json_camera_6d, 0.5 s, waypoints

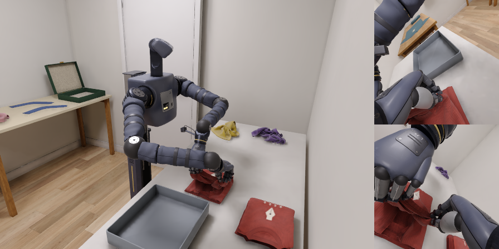R 157 252 1119, 10 84 53, 53 -49 69, 0, tips 15 42 125, 23 54 127, 3 50 126, -13 47 122, -28 49 109. L 28 225 1180, 0 91 41, 39 -38 84, 0, tips 15 -40 125, 21 -53 126, 3 -50 125, -12 -47 122, -28 -48 109. Base. Camera 742, 2 -93 -36
{"right": {"position": [0.157, 0.252, 1.119], "rotation": [-0.842, -0.209, 0.497, 0.530, -0.493, 0.690], "gripper": 0.000, "thumb": [0.015, 0.042, 0.125], "index": [0.023, 0.054, 0.127], "middle": [0.003, 0.050, 0.126], "ring": [-0.013, 0.047, 0.122], "little": [-0.028, 0.049, 0.109]}, "left": {"position": [0.028, 0.225, 1.180], "rotation": [-0.922, -0.157, 0.354, 0.388, -0.383, 0.839], "gripper": 0.000, "thumb": [0.015, -0.040, 0.125], "index": [0.021, -0.053, 0.126], "middle": [0.003, -0.050, 0.125], "ring": [-0.012, -0.047, 0.122], "little": [-0.028, -0.048, 0.109]}, "base": [0.000, 0.000, 0.000]}

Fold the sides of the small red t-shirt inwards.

{"right": {"position": [0.147, 0.313, 1.126], "rotation": [-0.843, -0.212, 0.495, 0.525, -0.527, 0.668], "gripper": 0.000, "thumb": [0.019, 0.074, 0.108], "index": [0.019, 0.033, 0.117], "middle": [0.004, 0.041, 0.120], "ring": [-0.013, 0.046, 0.122], "little": [-0.028, 0.049, 0.109]}, "left": {"position": [0.019, 0.285, 1.187], "rotation": [-0.922, -0.152, 0.356, 0.387, -0.391, 0.835], "gripper": 0.000, "thumb": [0.019, -0.074, 0.109], "index": [0.019, -0.032, 0.117], "middle": [0.005, -0.042, 0.121], "ring": [-0.012, -0.048, 0.122], "little": [-0.028, -0.048, 0.109]}, "base": [0.000, 0.000, 0.000]}
